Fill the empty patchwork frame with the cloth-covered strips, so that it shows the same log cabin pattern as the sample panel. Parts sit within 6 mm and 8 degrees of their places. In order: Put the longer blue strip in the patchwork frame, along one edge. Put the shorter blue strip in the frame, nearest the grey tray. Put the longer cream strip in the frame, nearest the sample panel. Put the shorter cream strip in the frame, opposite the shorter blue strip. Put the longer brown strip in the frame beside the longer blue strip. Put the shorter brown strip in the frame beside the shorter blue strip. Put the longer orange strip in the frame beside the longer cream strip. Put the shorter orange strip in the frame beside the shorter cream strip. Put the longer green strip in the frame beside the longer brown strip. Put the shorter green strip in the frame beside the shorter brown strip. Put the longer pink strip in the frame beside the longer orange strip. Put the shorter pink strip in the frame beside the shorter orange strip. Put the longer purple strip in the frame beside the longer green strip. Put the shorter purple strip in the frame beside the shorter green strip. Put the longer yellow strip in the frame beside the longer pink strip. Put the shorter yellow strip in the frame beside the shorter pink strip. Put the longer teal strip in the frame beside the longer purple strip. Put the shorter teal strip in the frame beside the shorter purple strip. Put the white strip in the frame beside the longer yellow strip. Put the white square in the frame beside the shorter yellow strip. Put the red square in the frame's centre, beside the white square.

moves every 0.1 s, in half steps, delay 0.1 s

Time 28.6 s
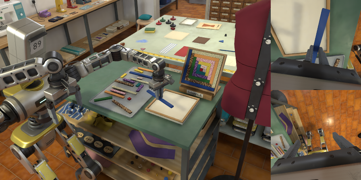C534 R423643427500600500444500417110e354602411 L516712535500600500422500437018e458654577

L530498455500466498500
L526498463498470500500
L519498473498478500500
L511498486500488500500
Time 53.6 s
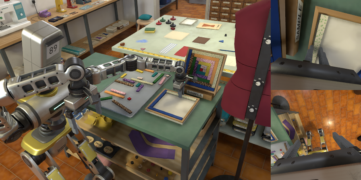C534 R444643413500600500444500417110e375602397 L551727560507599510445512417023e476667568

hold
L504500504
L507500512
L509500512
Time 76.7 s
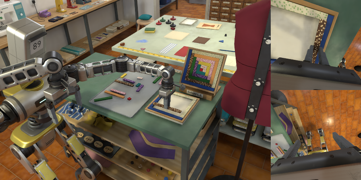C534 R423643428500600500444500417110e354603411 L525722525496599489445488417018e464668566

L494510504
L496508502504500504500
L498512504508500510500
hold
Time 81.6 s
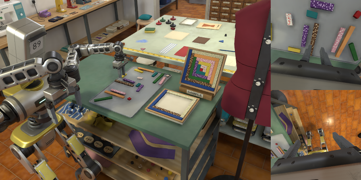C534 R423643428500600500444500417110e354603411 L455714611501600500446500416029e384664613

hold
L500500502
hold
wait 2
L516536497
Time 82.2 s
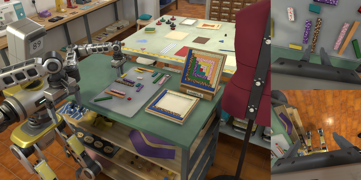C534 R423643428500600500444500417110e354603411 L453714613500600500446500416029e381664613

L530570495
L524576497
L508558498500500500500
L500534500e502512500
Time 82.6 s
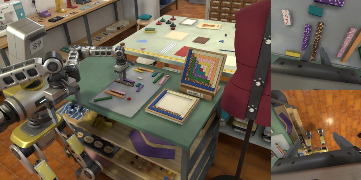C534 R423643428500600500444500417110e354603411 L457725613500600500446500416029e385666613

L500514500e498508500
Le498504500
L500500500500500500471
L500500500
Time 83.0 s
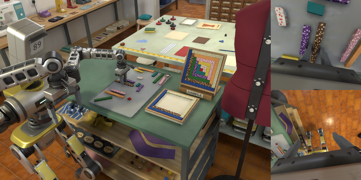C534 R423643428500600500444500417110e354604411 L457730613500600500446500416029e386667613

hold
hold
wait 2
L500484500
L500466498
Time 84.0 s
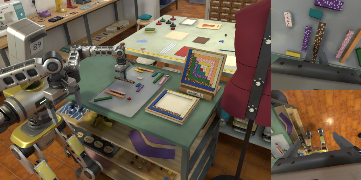C534 R423643428500600500444500417110e354604411 L459721612500600500449500414018e387665614

L550468454500468502500e558500501
L556488451500462500500e564500499
L559498447500460500500e566500495
L559498447500460500500
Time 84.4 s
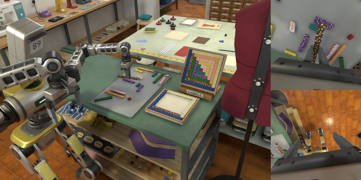C534 R423643428500600500444500417110e354603411 L469713602500600500470500405018e398664614

L559496445498460500500
L559498445500460498500
L559498447500462498500
L559498447500462500500
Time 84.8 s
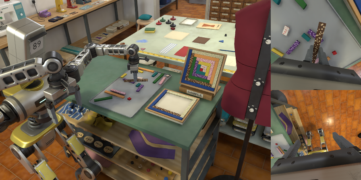C534 R423643428500600500444500417110e354603411 L481713591500600500500500400018e413663611

L559498447500460500500
L559498447500460500500
L559496447500460498500
L557496445500460498500
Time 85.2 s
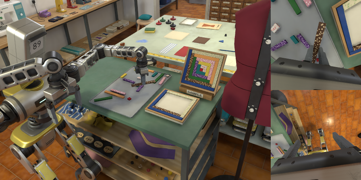C534 R423643428500600500444500417110e354603411 L494713579499600500528500404018e428663606

L557498445500460498500
L559498447500462500500
L559498447500462500500
L559498447500460498500
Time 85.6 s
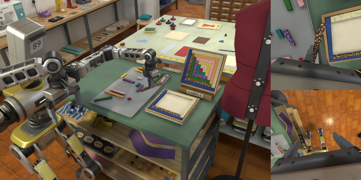C534 R423643428500600500444500417110e354603411 L506712568499600500555500416018e441664597

L559496447500460498500
Re500500502 L557496447500462500500e551494440
L548498456500468500500
L536496468500476498500
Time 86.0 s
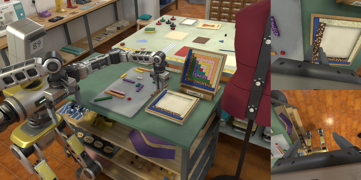C534 R423643428500600500444500417110e354603411 L519712556499600500577501436018e453664585

L519500483500488498500
hold
hold
hold
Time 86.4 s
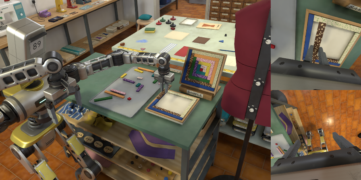C534 R423643428500600500444500417110e354603411 L524711552500600500583500444018e457663579

hold
L489538512510500508500
L481572519519500517500
L485570515519500513500
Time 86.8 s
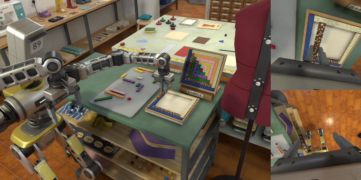C534 R422643428500600500444500417110e354603411 L523714553498600502583503444018e457664578

L494544504512500501500
L496522498
L496510496500500500500
L498506496494500504500
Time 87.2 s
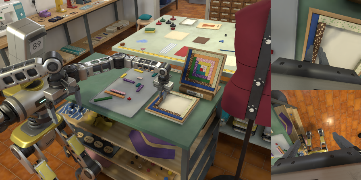C534 R423643428500600500444500417110e354603411 L521725555494599512583512445018e458667577

L500508498490500508500
L500506500492500506500
L500502500496500502500
L500500500
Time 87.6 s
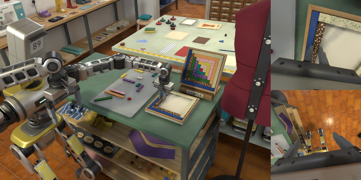C534 R423643428500600500444500417110e354603411 L521726554490599507582512445018e459668576

hold
L500500500500500500511
hold
hold
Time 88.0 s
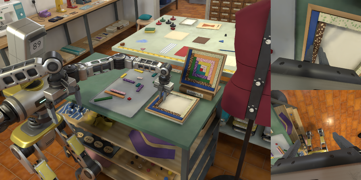C534 R423643428500600500444500417110e354603411 L521726554490599507582512445020e459668576

hold
L498500500
L492500506
L486502509
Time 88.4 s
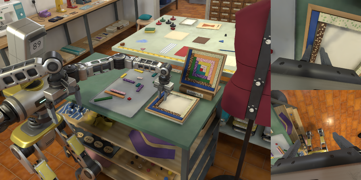C534 R423643428500600500444500417110e354603411 L520726554490599507582512445029e459668576

L490502508
L496500502
hold
hold
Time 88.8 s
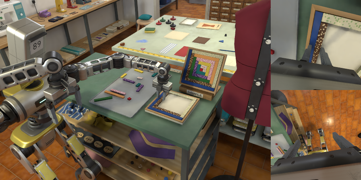C534 R423643428500600500444500417110e354603411 L519726555490599507582512445030e457668579

L502498500
L506496496
L508484494492500490500
L506468494487502479500
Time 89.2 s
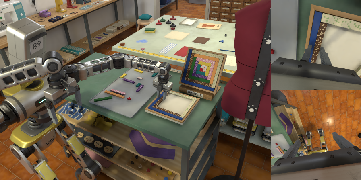C534 R423643428500600500444500417110e354603411 L519726555491599506582511445029e458668578

L494452504489504483500
L482446505494510494500
L465450510500520500500
L451458514500528500500
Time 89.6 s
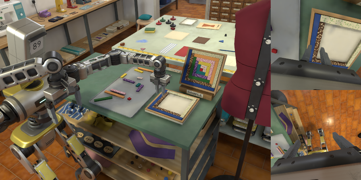C534 R423643428500600500444500417110e354603411 L517716555501600500580499440029e452665586

L439476519500532500500
L433494523500536502500
L429502523500540502500
L429502523500540502500
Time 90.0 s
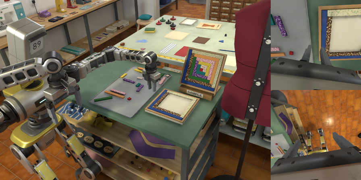C534 R423643428500600500444500417110e354603411 L504712560500600500562500422029e444664595

L429504523500540502500
L429504523500540502500
L427504525500538500500e438502537
L427502523500538500500e436504533
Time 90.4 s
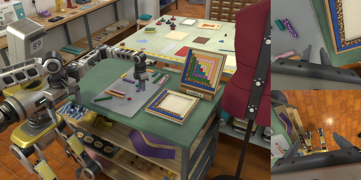C534 R423643428500600500444500417110e354603411 L489712564500600500537500407029e431663604

L429502523500540502500e435502529
L429502523500540502500e435500525
L429504523500538502500
L429504523500538502500
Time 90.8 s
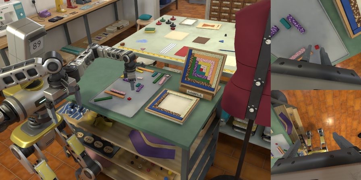C534 R423643428500600500444500417110e354603411 L473713569500600500508500400029e417663610

L429504523500540502500
L429502523500540500500
L429502523500538500500e420508508
L429502523500538500500e418510502
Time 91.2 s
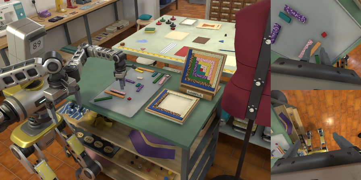C534 R423643428500600500444500417110e354603411 L458713574501600500479500402029e400663614

L431502523500540502500e418508496
L431502523500538502500e418506490
L441502519500532500500
L457502514500524500500
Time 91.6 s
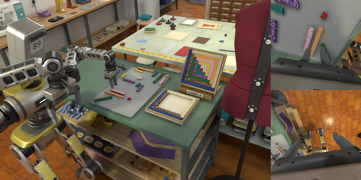C534 R423643428500600500444500417110e354603411 L443714579500600500453500412029e382665613

L478502507500514502500
hold
hold
hold
hold
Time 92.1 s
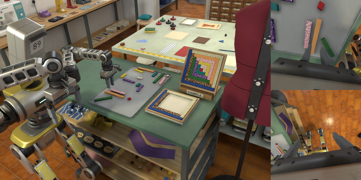C534 R423643428500600500444500417110e354603411 L439714580500600500446500416029e375665611

L514534499500500500496
L526568497e528510505
L522574497e526512505
L508558498500498498500e510510500
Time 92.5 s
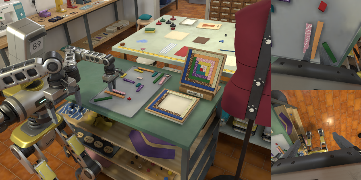C534 R423643428500600500444500417110e354603411 L442723580499600500445499416025e378666612

L500534500
L500514500
L500504500
hold
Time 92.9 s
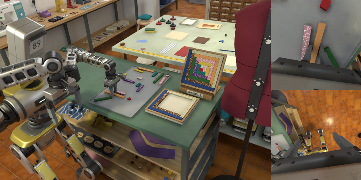C534 R423643428500600500444500417110e354602411 L443730579500600500446500416025e379667612

hold
L500500500500500500475
hold
hold
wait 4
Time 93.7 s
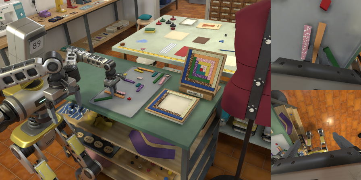C534 R423643428500600500444500417110e354602411 L443730579500600500446500416018e379667612

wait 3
L500482500
L502466500
L512454499
L526446495e534496506
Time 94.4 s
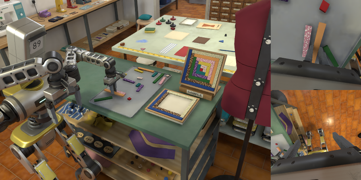C534 R423643428500600500444500417110e354602411 L443725579500600500446500416018e379666612

L548444492e564500507
L569448489e584496508
L587466486500502500500e600494503
L597486484e606494495
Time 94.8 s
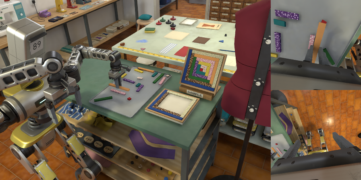C534 R423643428500600500444500417110e354603411 L455714578500600500446500416018e390666614

L603496485e603494489
L603498485e599496481
L601498485
L601498485
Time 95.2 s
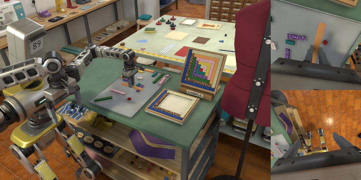C534 R423643428500600500444500417110e354603411 L476713574499600500446499416018e412664612

L603498485500502498500
L603496485
L603496485
L603498485
